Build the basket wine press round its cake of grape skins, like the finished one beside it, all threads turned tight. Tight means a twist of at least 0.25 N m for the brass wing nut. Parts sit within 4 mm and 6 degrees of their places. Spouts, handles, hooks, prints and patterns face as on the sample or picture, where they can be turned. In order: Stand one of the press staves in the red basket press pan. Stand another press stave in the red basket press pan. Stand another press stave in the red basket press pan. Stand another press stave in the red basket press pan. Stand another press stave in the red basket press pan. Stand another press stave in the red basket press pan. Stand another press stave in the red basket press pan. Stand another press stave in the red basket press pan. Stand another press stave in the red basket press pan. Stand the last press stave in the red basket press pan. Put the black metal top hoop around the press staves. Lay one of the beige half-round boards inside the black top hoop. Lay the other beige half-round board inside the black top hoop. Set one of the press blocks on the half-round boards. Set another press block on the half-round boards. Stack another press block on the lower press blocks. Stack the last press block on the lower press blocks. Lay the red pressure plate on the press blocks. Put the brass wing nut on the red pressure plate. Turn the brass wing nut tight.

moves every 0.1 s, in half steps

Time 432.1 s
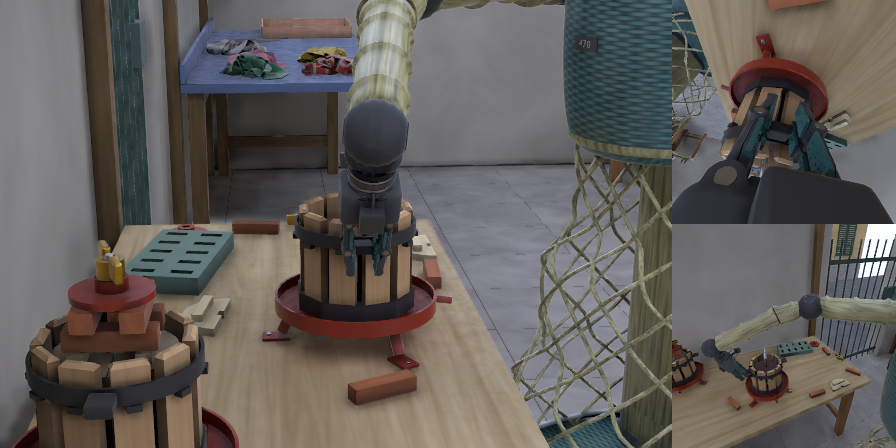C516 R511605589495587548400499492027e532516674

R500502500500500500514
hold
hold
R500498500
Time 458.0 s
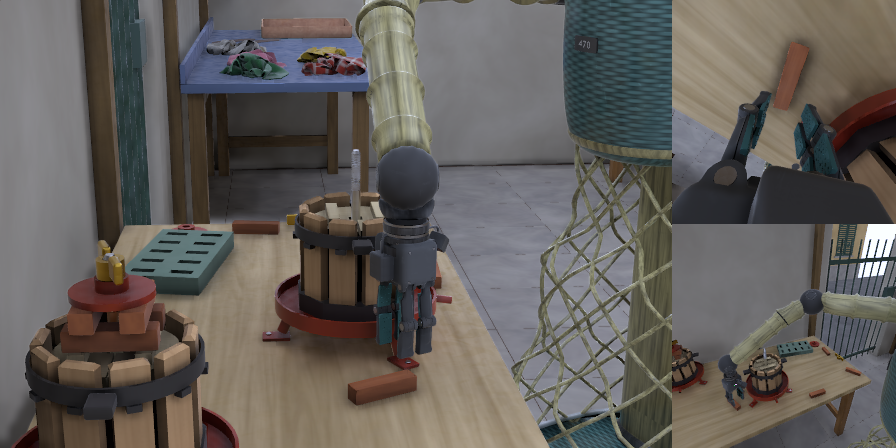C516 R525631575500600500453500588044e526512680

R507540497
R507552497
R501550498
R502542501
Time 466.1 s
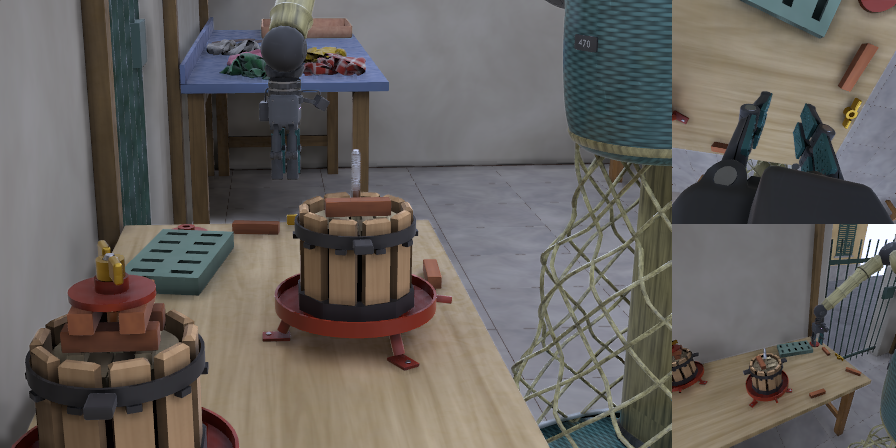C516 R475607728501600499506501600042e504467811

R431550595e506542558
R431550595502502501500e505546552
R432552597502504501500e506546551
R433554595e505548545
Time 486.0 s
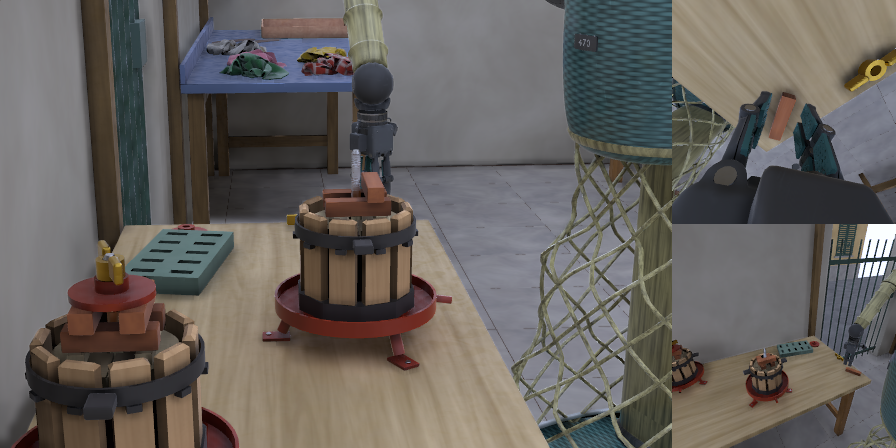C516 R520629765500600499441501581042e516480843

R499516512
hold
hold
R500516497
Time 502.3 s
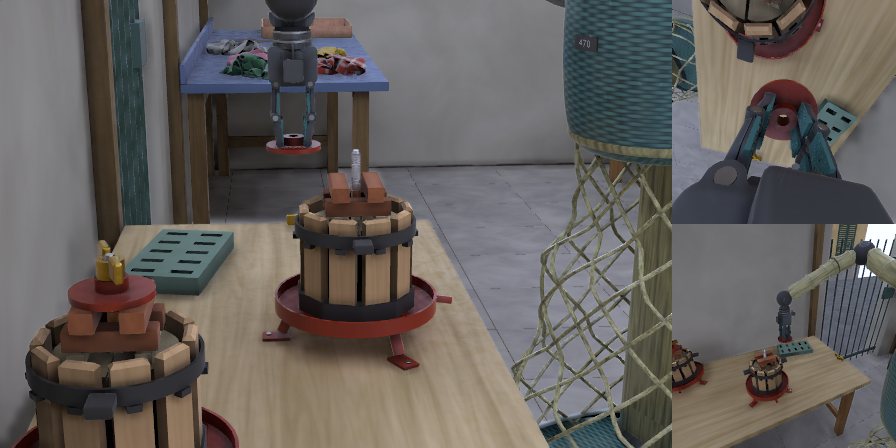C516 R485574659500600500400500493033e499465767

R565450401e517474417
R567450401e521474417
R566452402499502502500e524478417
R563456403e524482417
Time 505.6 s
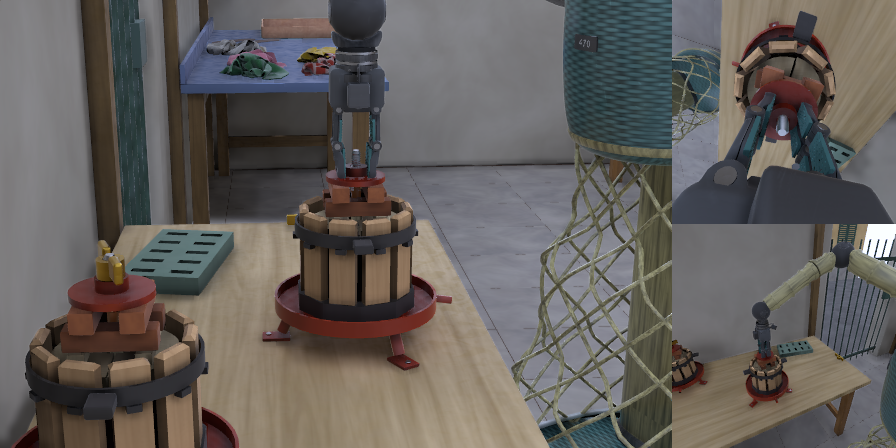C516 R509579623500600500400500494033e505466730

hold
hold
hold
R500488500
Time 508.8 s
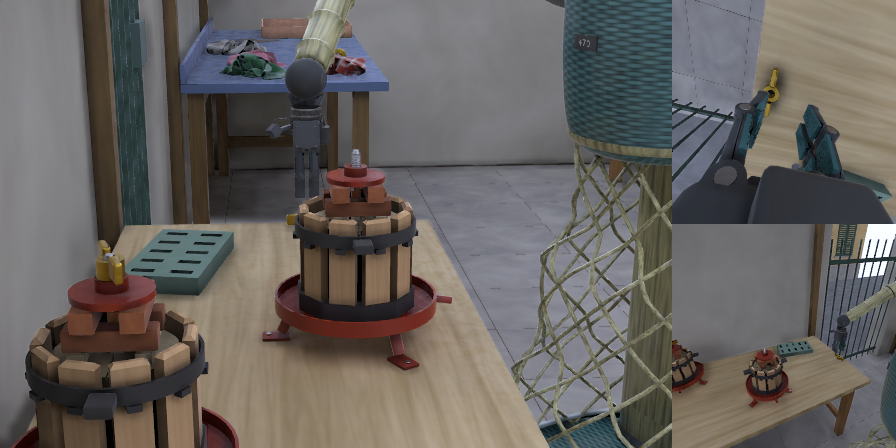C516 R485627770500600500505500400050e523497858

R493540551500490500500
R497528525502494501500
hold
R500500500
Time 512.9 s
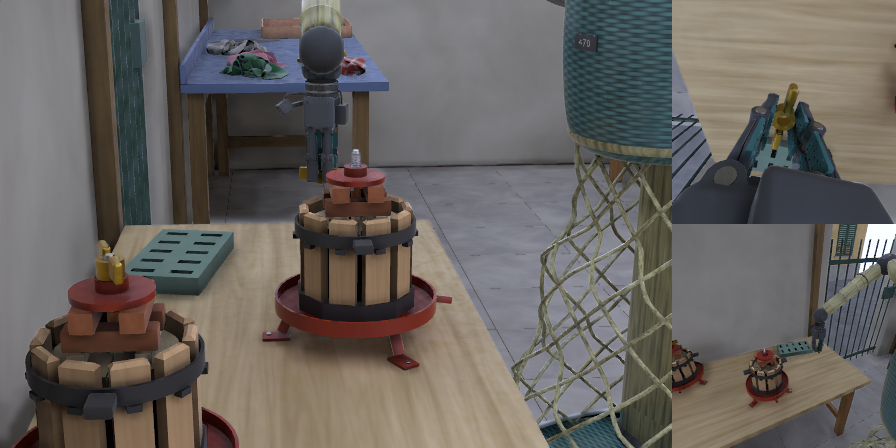C516 R495603712500600501480501402025e501481815

R517440385497518500500e481464406
R517438385498518499500e485466404
R519440386500518500500e489468402
R517440385500516500500e493468402
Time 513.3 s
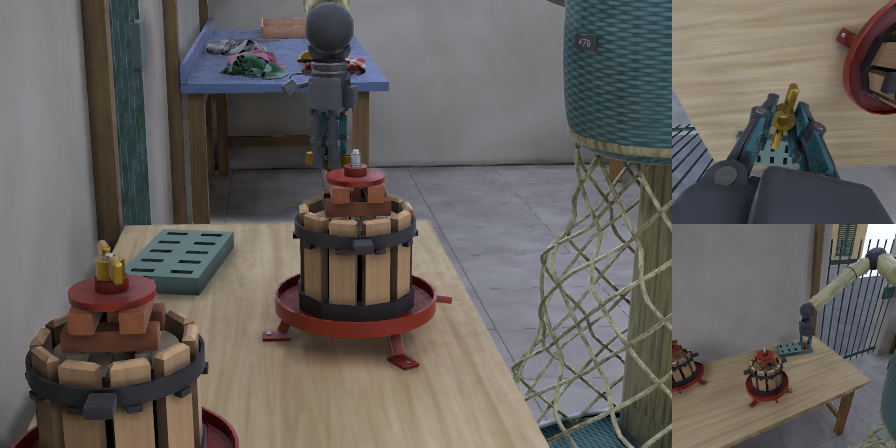C516 R499590687500600501467501406025e498473794

R518438383498516499500e499468401
R518438383497516500500e503470405
R519440386499516502500e506474404
R518440388500516500500e509474406
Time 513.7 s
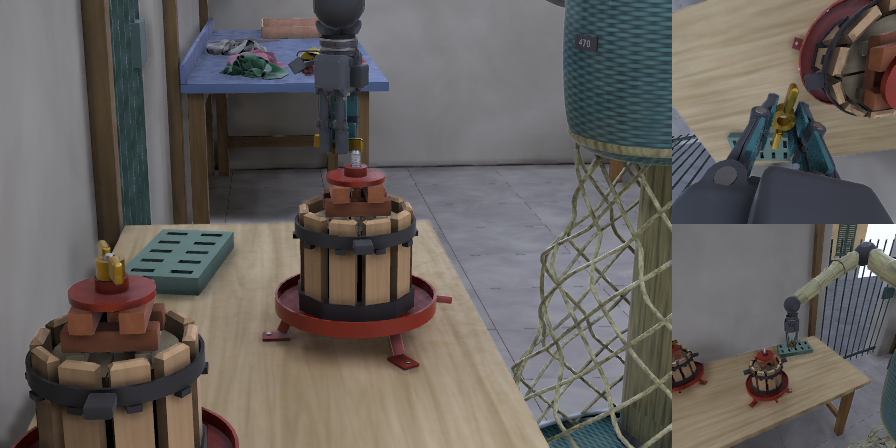C516 R503578662500600501456501410025e498466772

R517440385498516499500e513476404
R517440385497514500500e517478407
R519444386499512502500e521482405
R518448388500510500500e522488406
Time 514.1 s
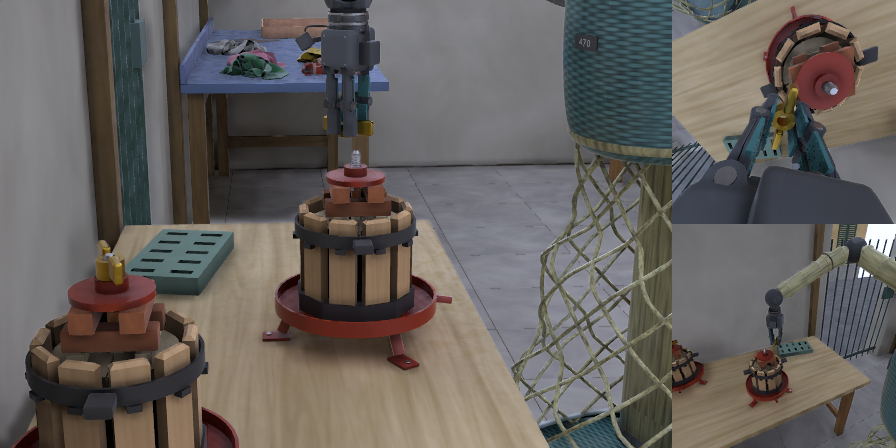C516 R507565637500600500447501415025e501462751

R516462401500508500500e520496416
R512480423499506502500e516502433
R508502454e508508457
R501516481
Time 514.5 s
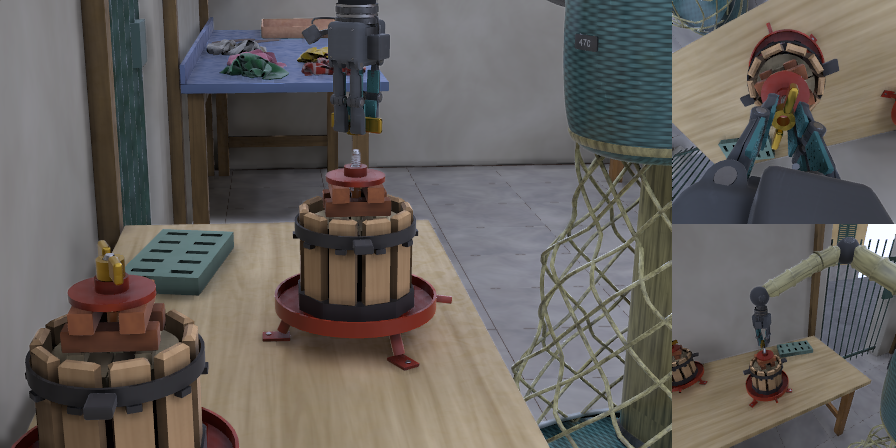C516 R509563622500600501444500417025e505462736

R500516497
hold
hold
hold
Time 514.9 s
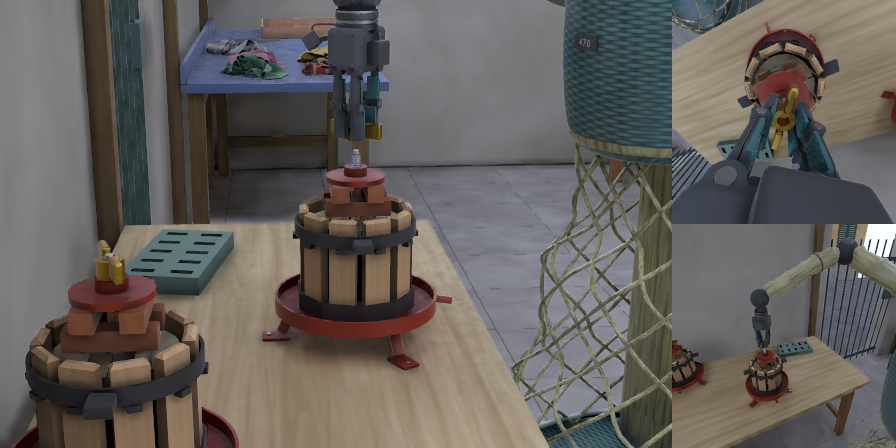C516 R509564622500600500444500417025e505463735

hold
hold
R500498503
hold
hold
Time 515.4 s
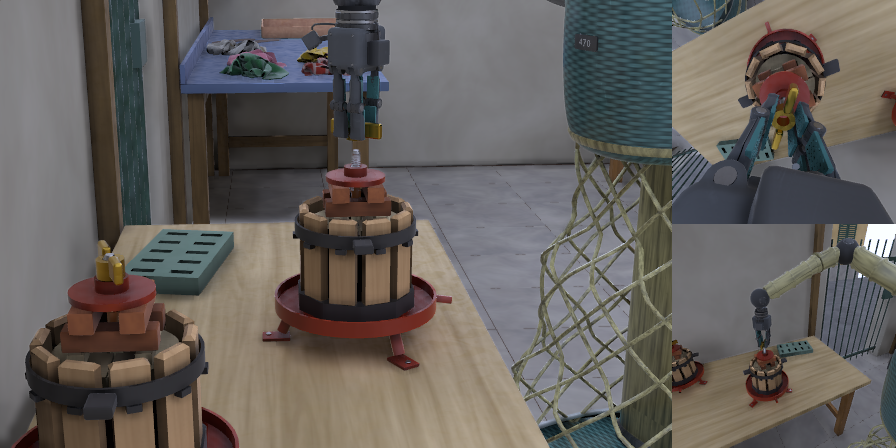C516 R509564623500600500444500417025e505463735

hold
R501512498500502500500
R501524498502504501500
R501528498
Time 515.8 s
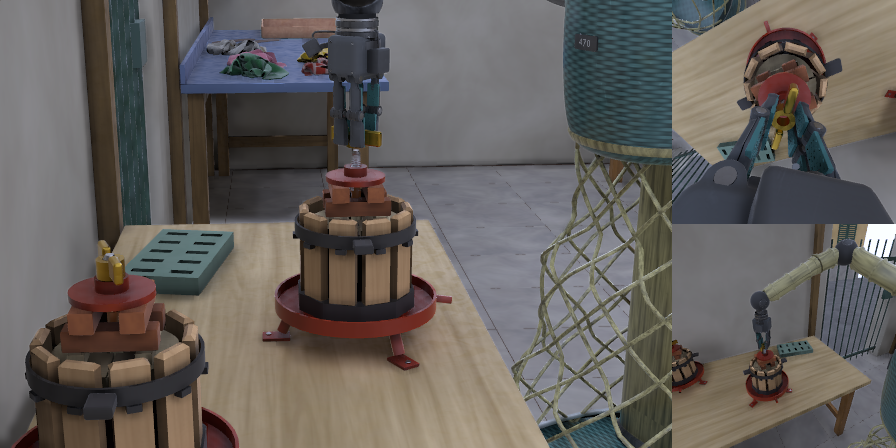C516 R509568623499600501442500418025e505464734

R501526498
R502522501
R502516501
hold
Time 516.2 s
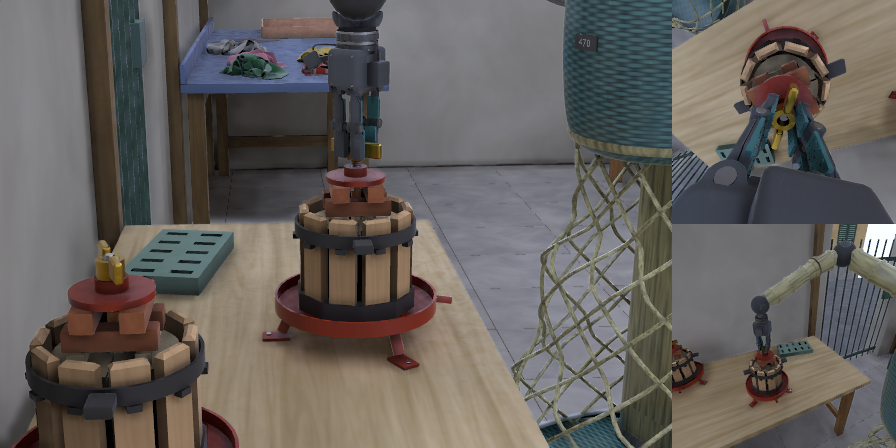C516 R509572623499600501442500418025e504465733

hold
R502502501500540500500e505492496
R503502500499582502500
R503502500499600502500e521468483
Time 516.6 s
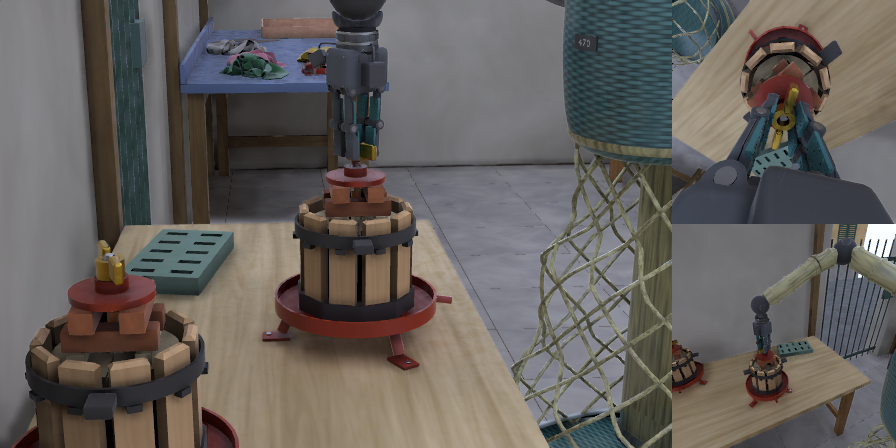C516 R509572623499600501416500446025e506463731

R503502500499600502500
R503502500499600502500
R503502500499600502500e528460478
R503502500499600502500
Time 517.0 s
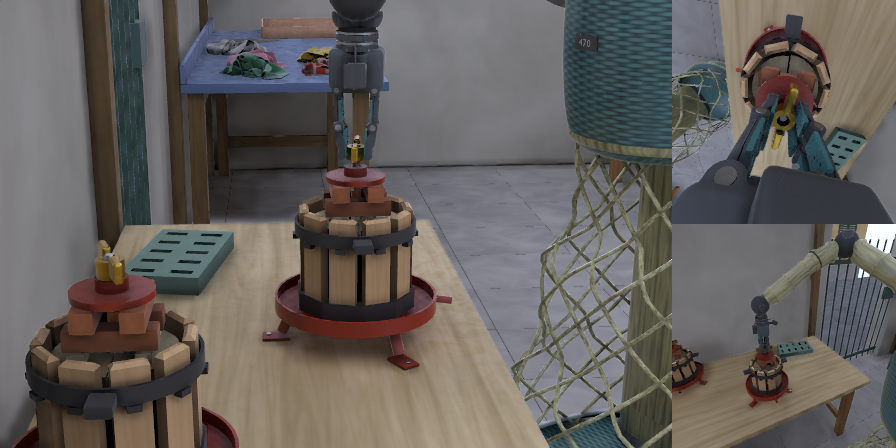C516 R509572623500600501402500518025e511455727

R503502500499600502500e533462474
R503502500499600502500
R503502500499600502500
R504502498500600500500e543462467
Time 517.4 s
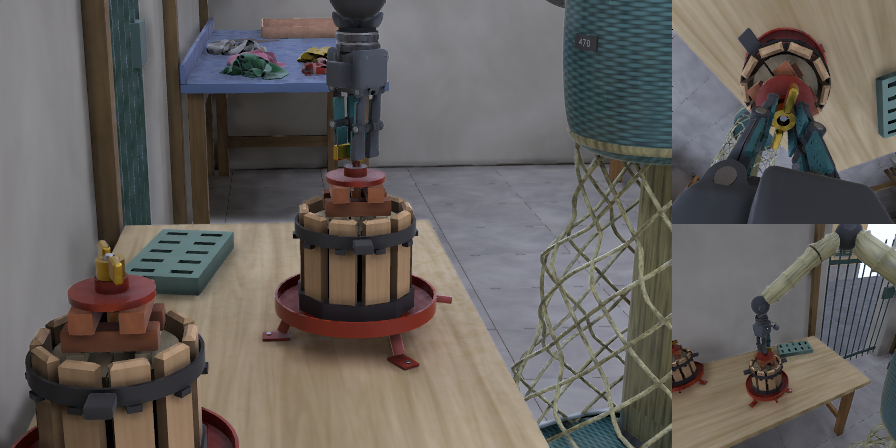C516 R509572623499600500440499580025e519446722

R504500498500600500500
R504500498500600500500e548466463
R504500498499592502500
R504500498499558502500
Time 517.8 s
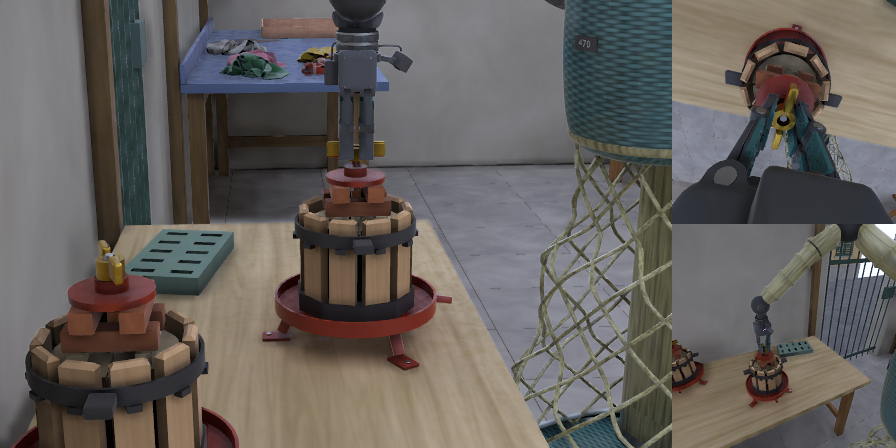C516 R509572623499600501505499600025e529439714

hold
hold
hold
R500498500500500500500
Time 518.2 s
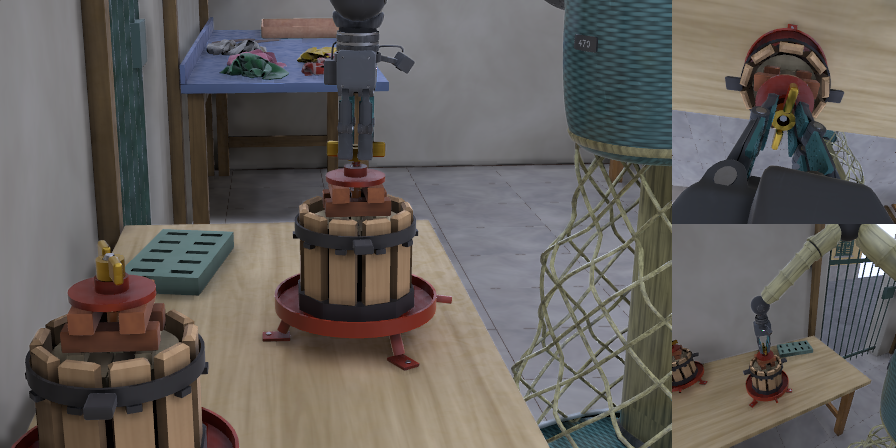C516 R509572623499600501509499600025e531438713

hold
hold
hold
R501500498500500500540
R501500498500500500540
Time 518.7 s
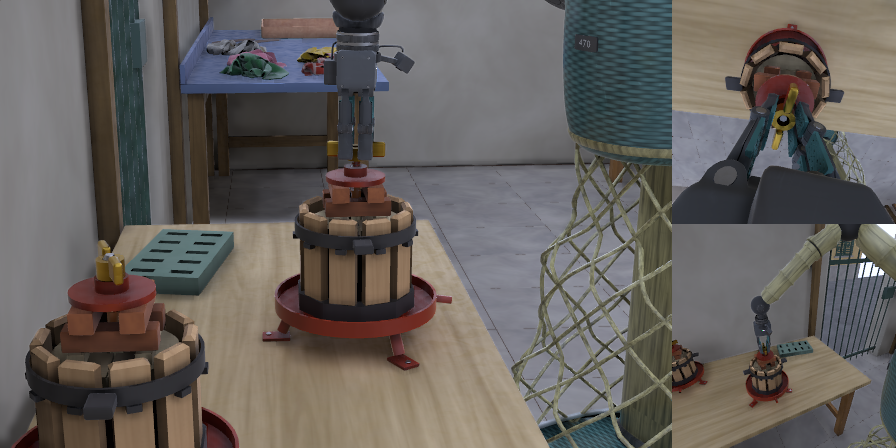C516 R509572623499600501510499600030e531438713

R500500500500498500540
R500500500500498500540
R502500501500500500516
hold
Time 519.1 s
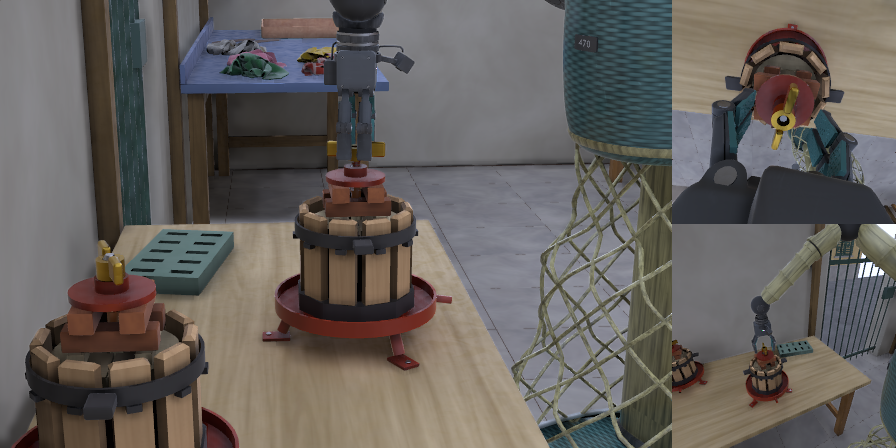C516 R509573623499600501509499600079e531438713

R488500504500496500500
R452500515500484500500
R428500530500474500500
R429500548500470500500e453520557
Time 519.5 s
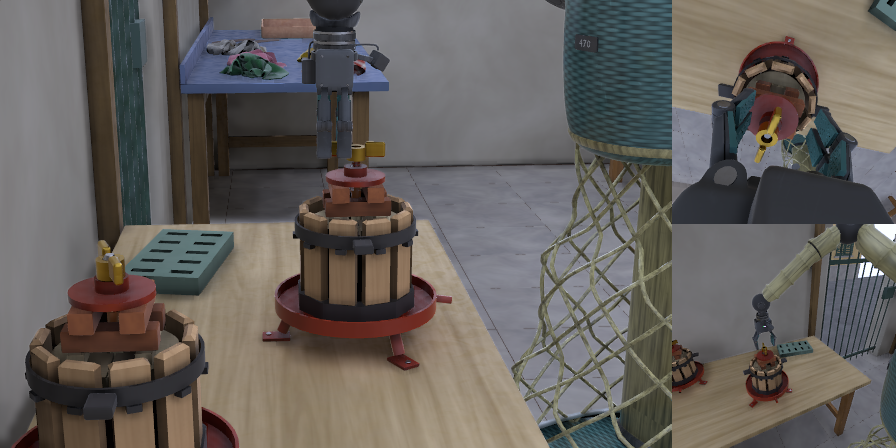C516 R498573627499600501496499600079e526441718

R456502559500470500500e461510563
R486500566500472500500e474496562
R515498559500472500500
R539498542500472500500
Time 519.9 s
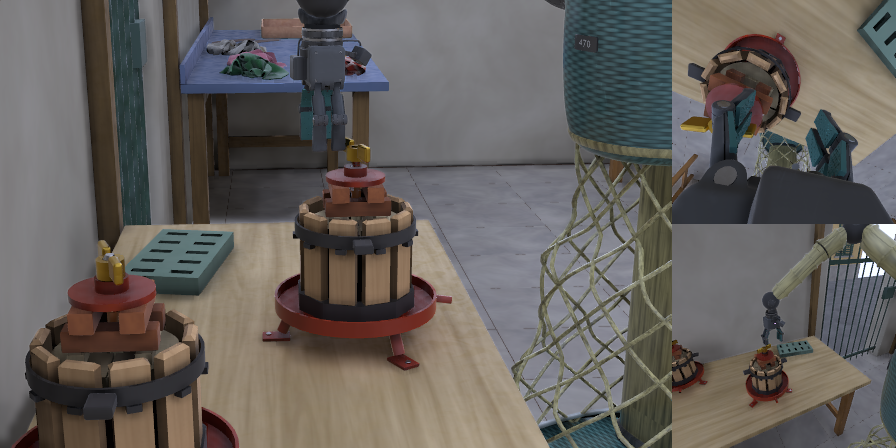C516 R497573640499600500474500597080e520440731

R559500527502472501500
R567500523503470500500e510480514
R565500512501470498500e505488511
R556502486500472500500e504498491
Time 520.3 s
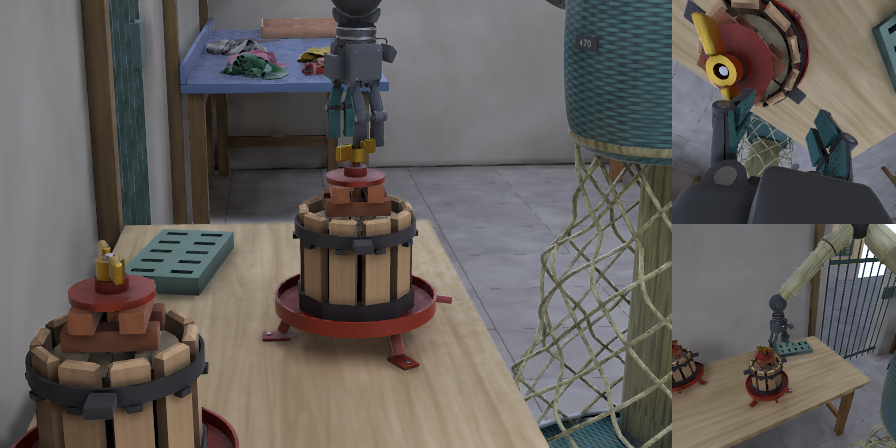C516 R510573644499600500453499589079e522436734

R543502457500472500500
R524500434503470500500
R498502426503470500500
R465502429500472500500e476552468
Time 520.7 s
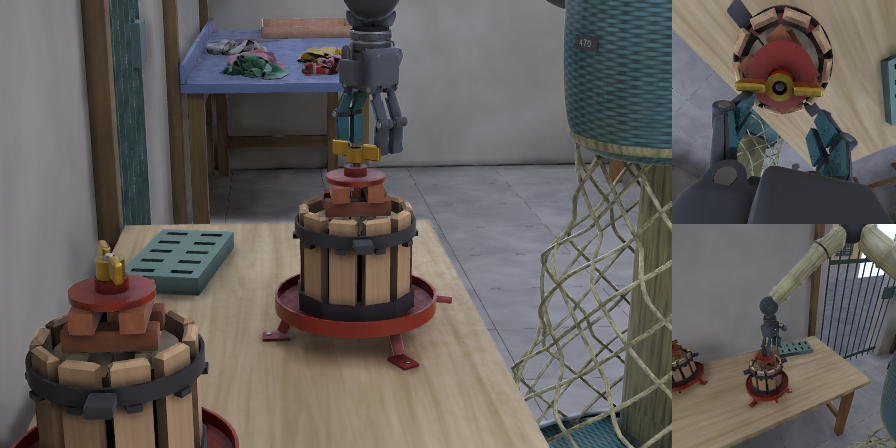C516 R513573630499600501435498576079e521440726

R440502436498472499500e469560478
R432502437498472499500e472562473
R433502443500472500500e476558476
R430500468499472502500e476548493
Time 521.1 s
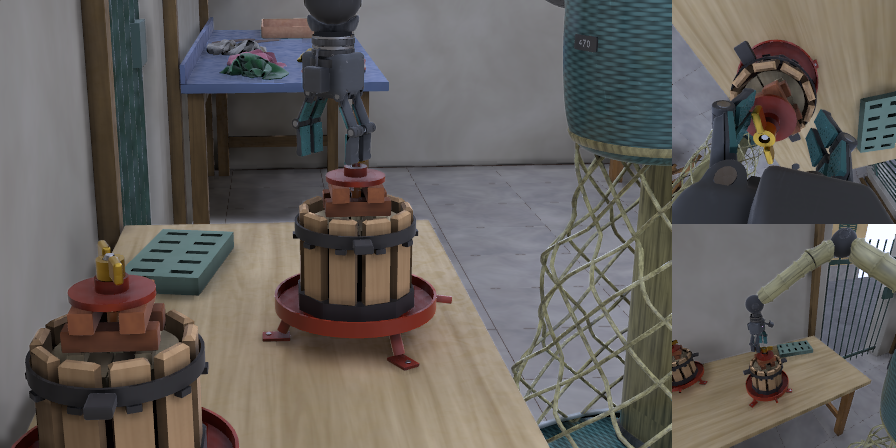C516 R498573617500600501420499560080e515454721

R431500501499472502500e474536516
R438500532499472502500e472522536
R457500551499470502500
R491500557499470502500
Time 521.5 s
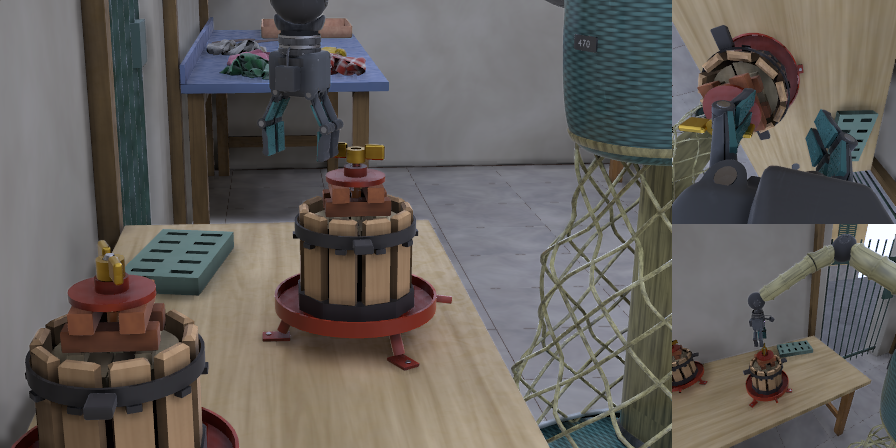C516 R487573624499600500409499541080e509459727

R518500561500472500500
R526498564500472500500
R531500556500470500500e492484553
R546500535503472500500e497490532
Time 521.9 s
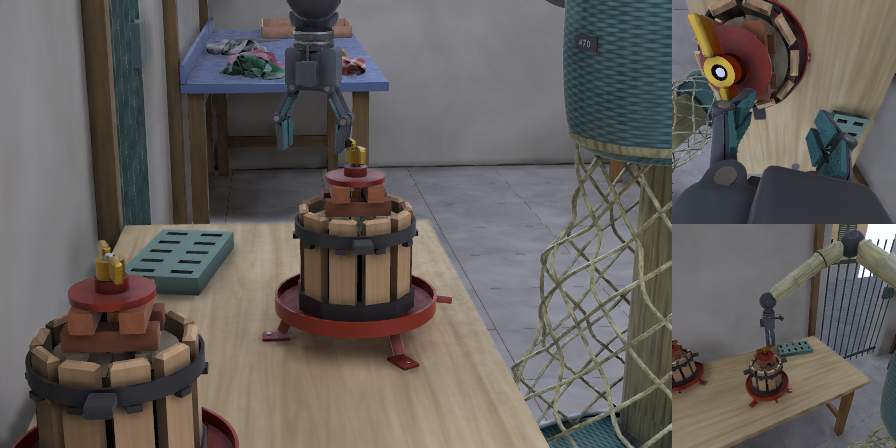C516 R493573637499600500402499520079e508455739

R561500506503472500500
R567500474500470500500
R555502463500474500500
R529502476
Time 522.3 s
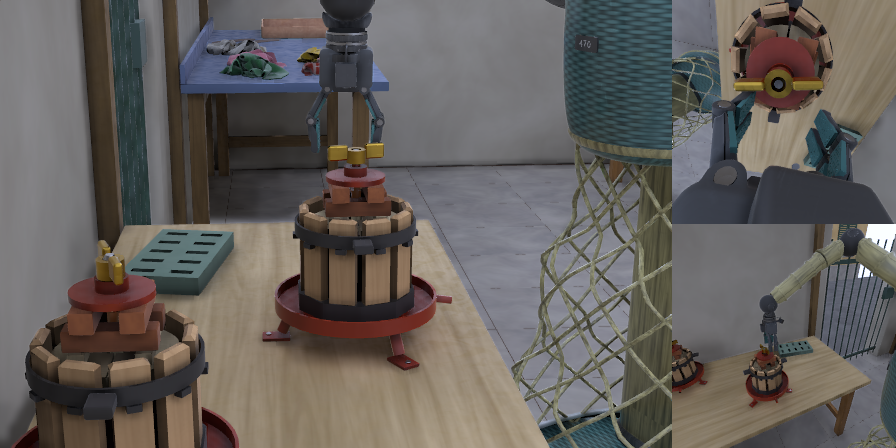C516 R505574633499600500400499501079e509454737

hold
hold
R502500462500488500500e497520473
R506500421500476500500e500536441
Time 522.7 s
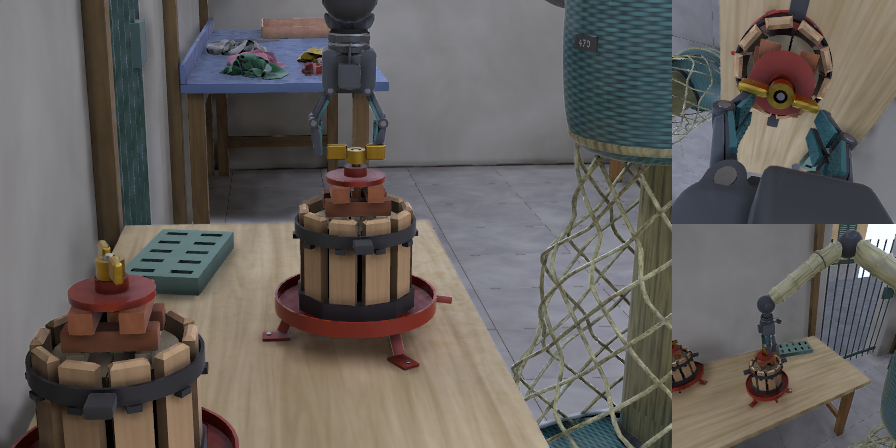C516 R506573627499600500400499495079e509455734

R509502404501472498500e506540429
R507502407500470500500e511540429
R486498422499470502500e506542443
R461498441499472502500e500544458
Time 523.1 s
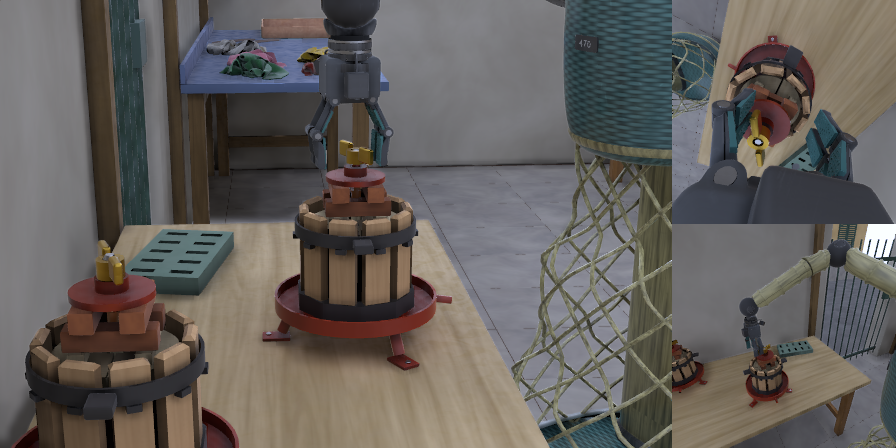C516 R505573609499600501404500473080e510464719

R442500464500472500500e492542480
R436502490500472500500e484536501
R445502523499472502500
R458500549499472502500
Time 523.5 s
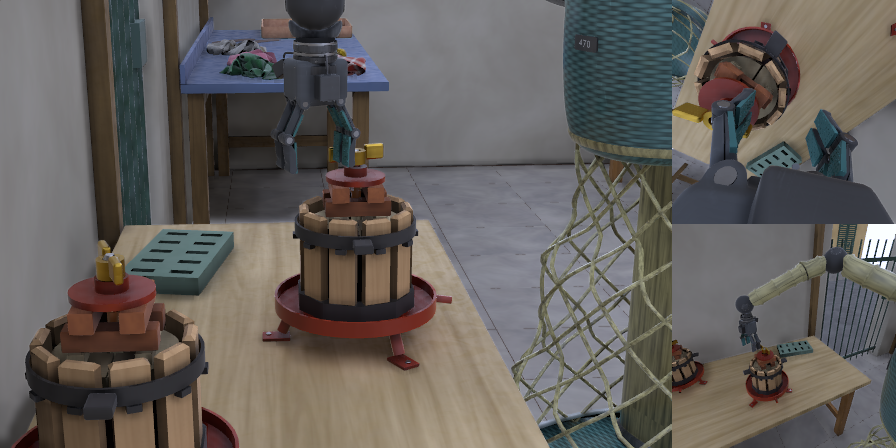C516 R493574609499600501412500453080e508472719

R465500561499470502500
R470500560500470500500e476500562
R495502560500472500500e479496561
R524500556500472500500e486486554
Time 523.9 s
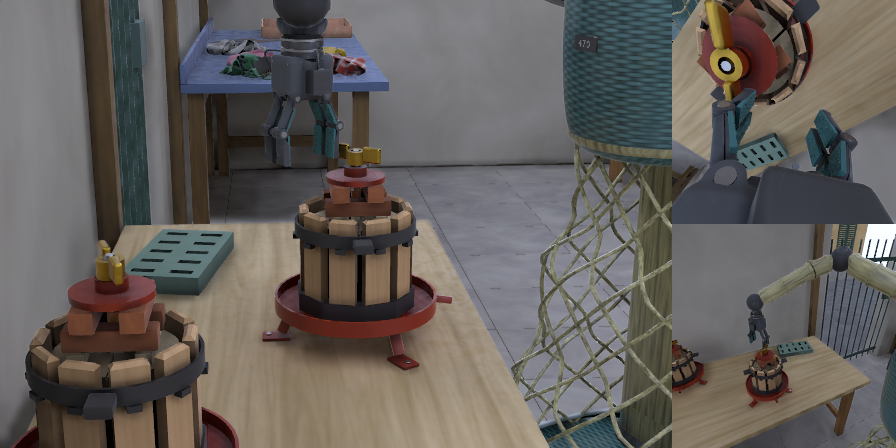C516 R489574622499600500424499435079e503471731

R554498541501470498500e495482535
R572498516501470498500e501486513
R576500482500472500500e507494483
R576502458502472501500e514500459
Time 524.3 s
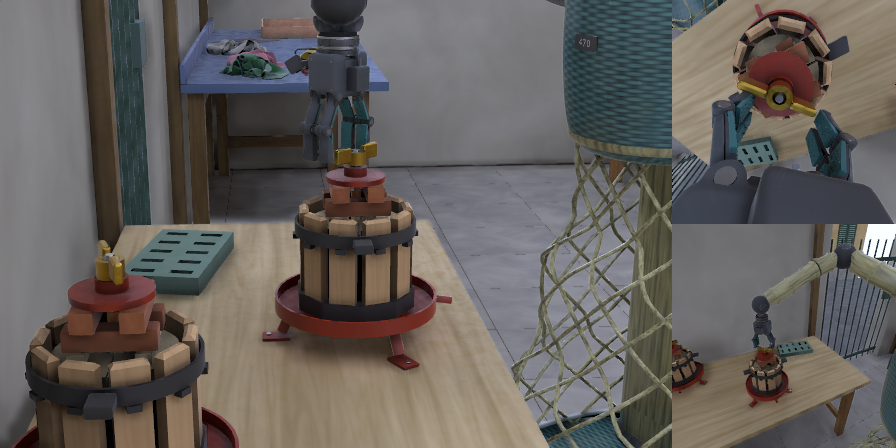C516 R504574623499600500440499420079e503468735

R578502448503472500500e518504447
R575500445501470498500e517508444
R551500438500472500500e517512444
R524500431500472500500e514526442
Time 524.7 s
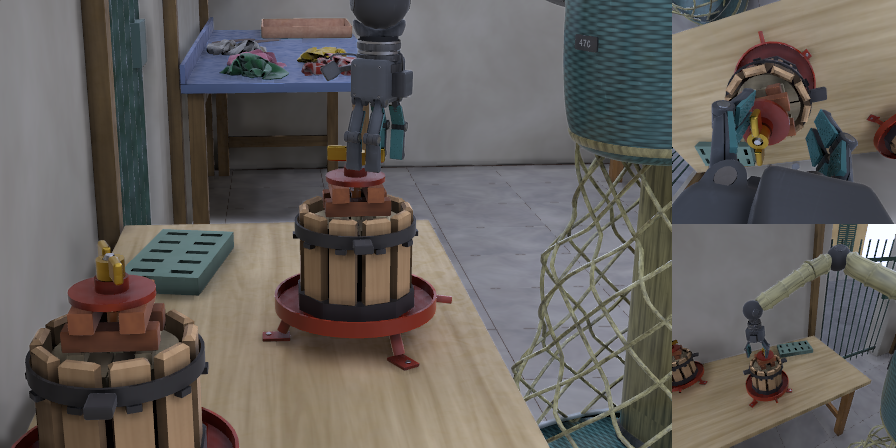C516 R517574611499600501459500409080e507469723

R493502434500472500500
R469502444498472499500
R448500473498472499500
R436500501500470500500
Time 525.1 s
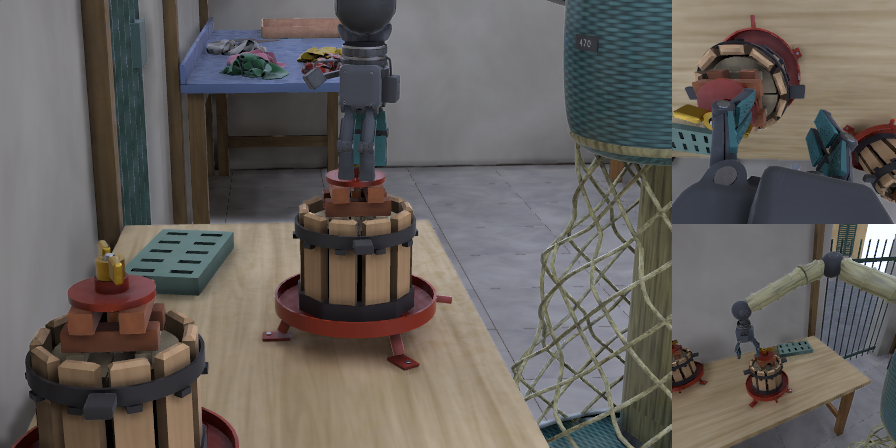C516 R509575601500600501480501402080e508476715

R429500514500470500500e482528519
R434502514500472500500
R453502533499472502500
R474500555499470502500
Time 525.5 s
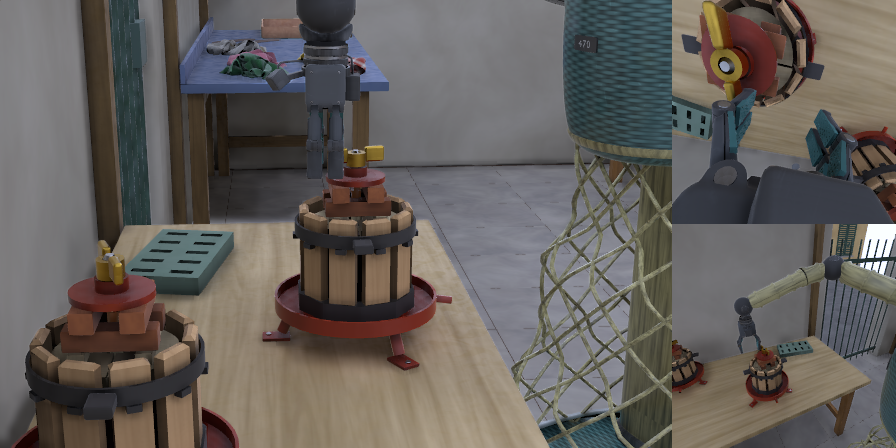C516 R497575607499600501502501400079e504480720

R503498568500470500500e477490564
R529500567500472500500e481488562
R559500549500472500500e489486544
R575500528500472500500e498484520
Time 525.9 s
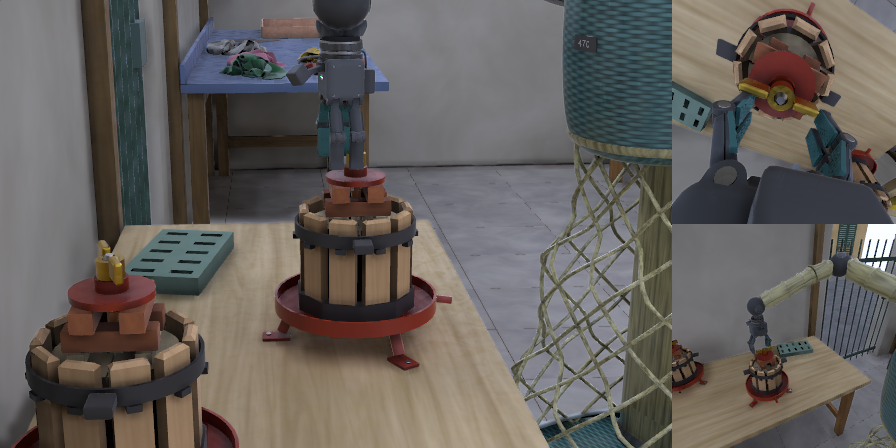C516 R505575619499600500523500403079e500477732

R555500512e502488504
R519500504503496500500e501498498
R502500501501500498500
R498500499
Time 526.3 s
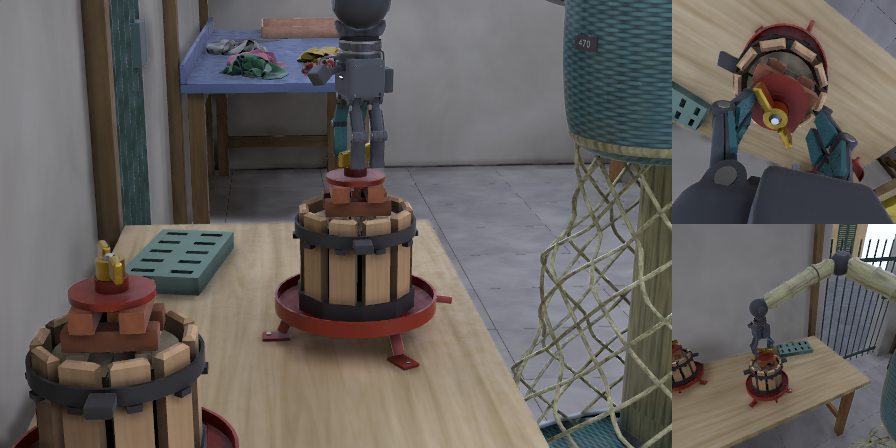C516 R510575620499600500528501404079e500476733

R500498500500498500511
R499498509500484500500
R495500518501468498494
R494500515501448498500e490514518
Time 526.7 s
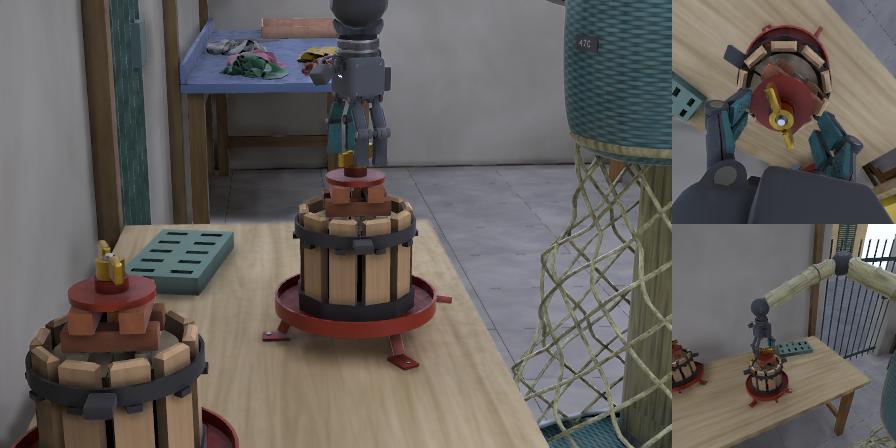C516 R509575622499600501544501410079e500476735

R498500506500434500468e491520509
R503502500502428501500
R501500498502432501460e494518501
R501498498500456500460
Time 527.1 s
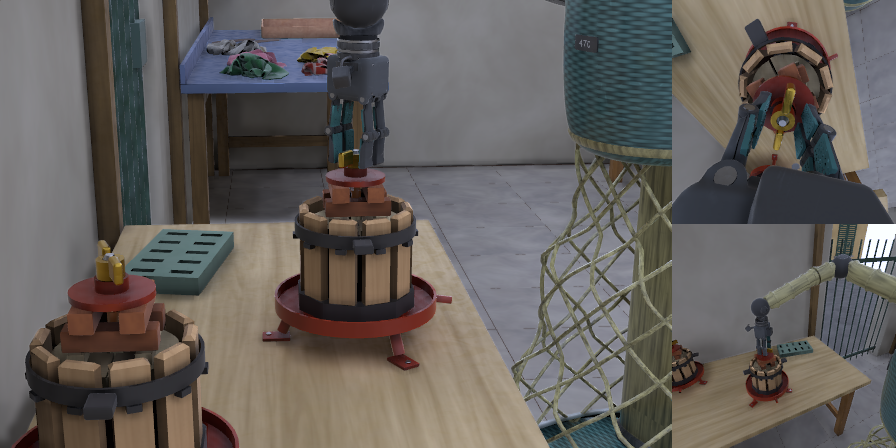C516 R509575623499600501582501442032e498480737

R499500502500484500460
R500500500500498500474
hold
hold
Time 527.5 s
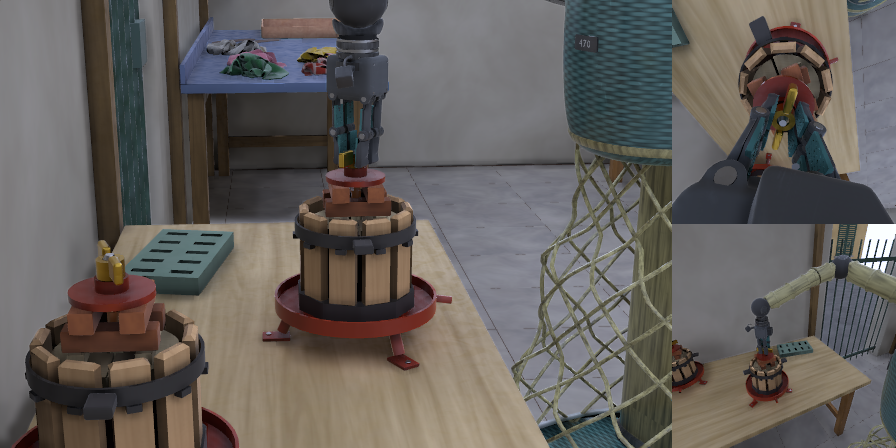C516 R509575623499600500583501445025e498481737

R500502500500534500500
R500502500500568500500e506484495
R500502500500582500500
R500502500500582500500e507482493
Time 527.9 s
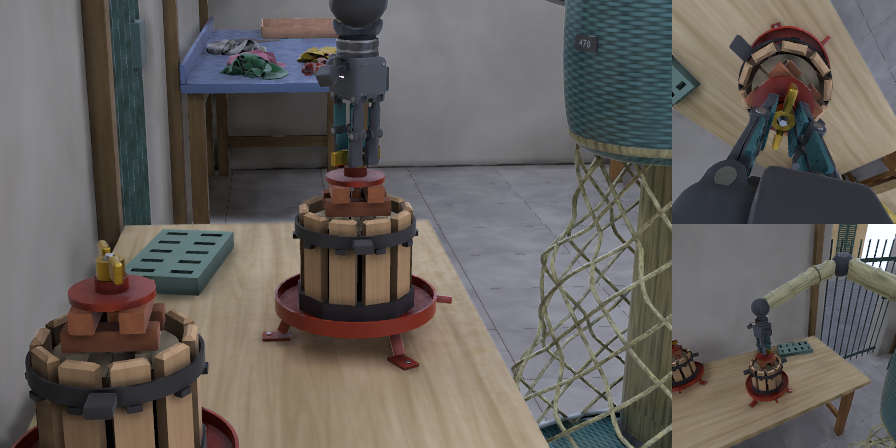C516 R509575623499600501549501413025e499478736

R500502500500580500500
R500502500499580502500e509480494
R500502500499580502500
R500502500499582502500e510478492
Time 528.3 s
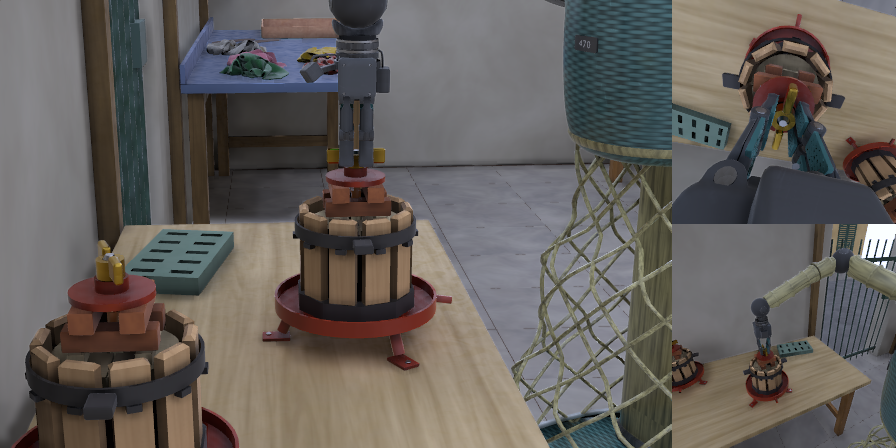C516 R509575623499600501490501400025e501473734

R500502500499582502500
R500502500499580502500
R500502500499572502500e510478492
R500502500499562502500
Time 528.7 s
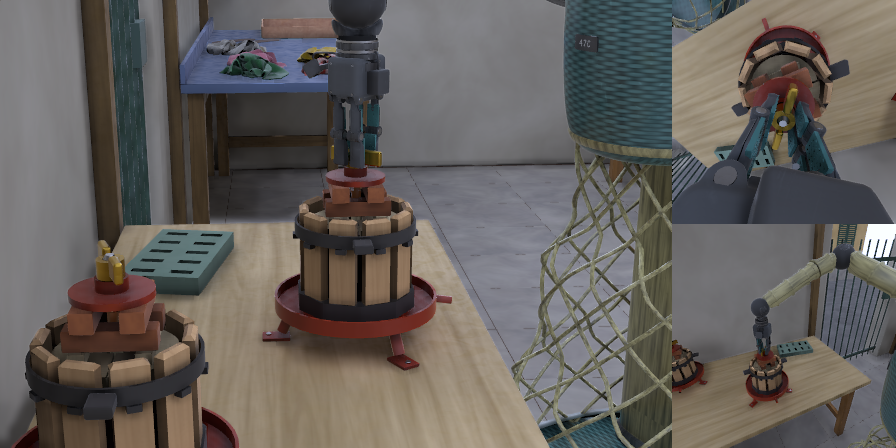C516 R509575623500600501438501422025e503468732

R500500500499552502500
R500500500499544502500
R500500500499536502500e507488497
R500500500499532502500
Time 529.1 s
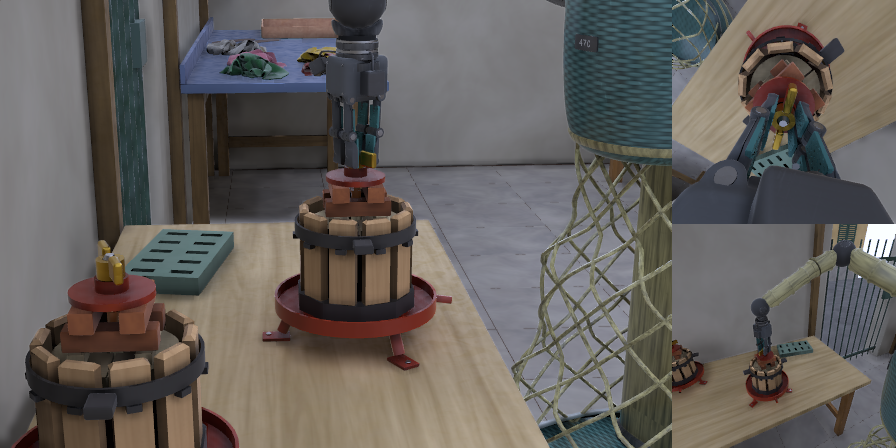C516 R509575623499600501417500444025e505465731

R500500500499532502500
R500500500500528500500
R500500500500522500500
R500500500500516500500
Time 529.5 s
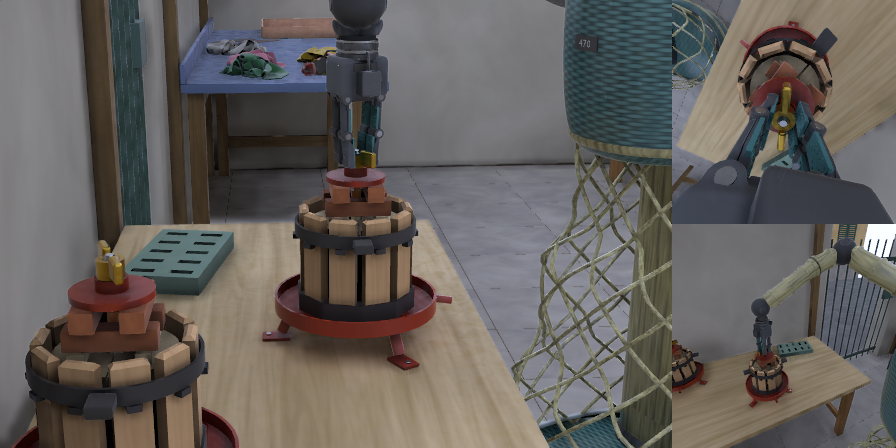C516 R509575623499600500409500458025e507463730

R500500500500514500500
R500500500500514500500
R500500500500498500500
hold
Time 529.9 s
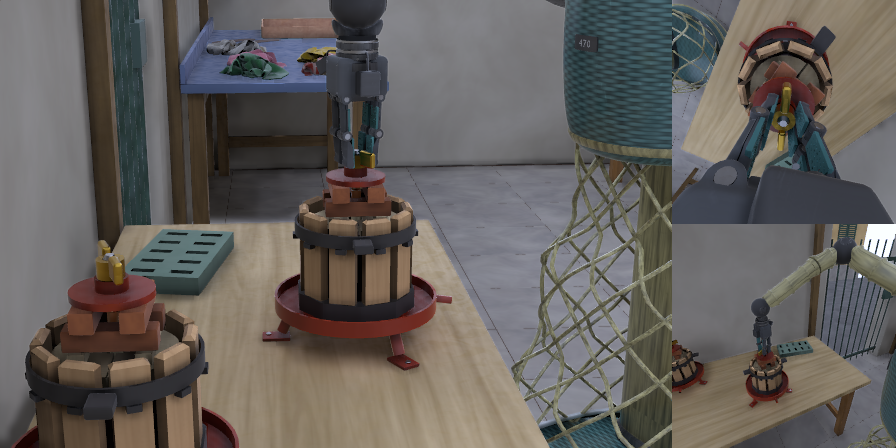C516 R509575623500600500409500460025e507462730

hold
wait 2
R500500500500498500524
hold
hold
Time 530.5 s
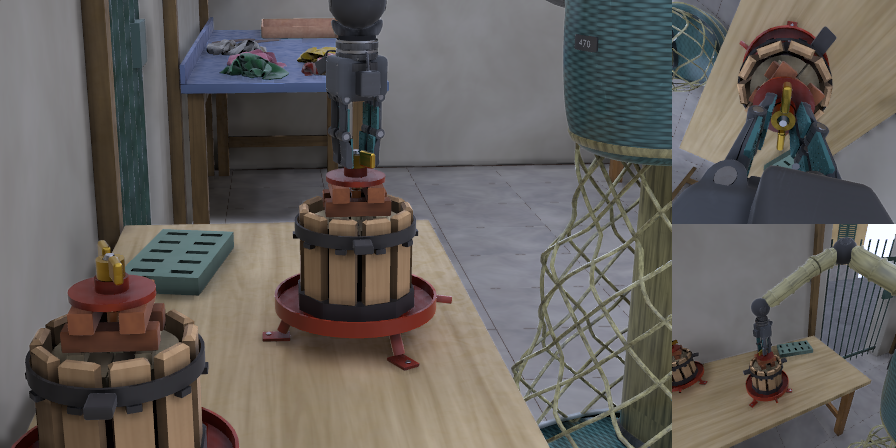C516 R509575623500600500409500459039e507462730

hold
R501492498
R501474498
R503454502e505478513
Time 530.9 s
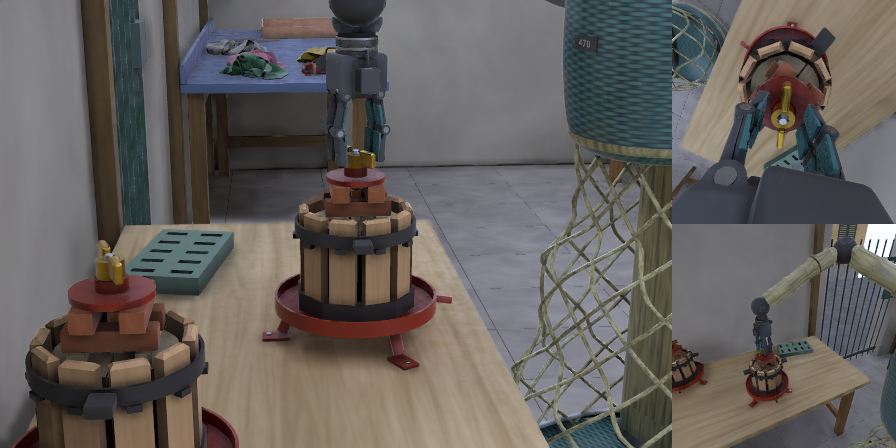C516 R509573622500600501409500459050e507461730

R506434509e507468525
R510422517500500500540e510460531
R516410526500500500540e515450542
R523412531500500500540e515450545
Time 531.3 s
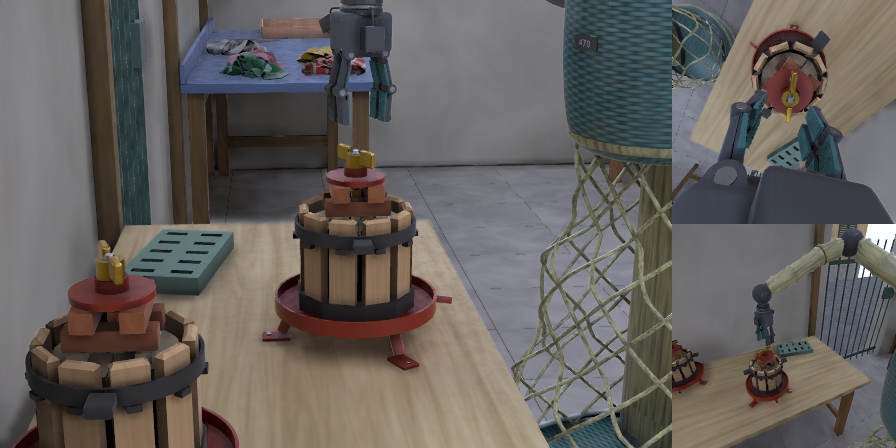C516 R511557626499600500409499459065e510452737

R520432527500500500540e512462538
R512458518501500498523
R504484508
R500496500
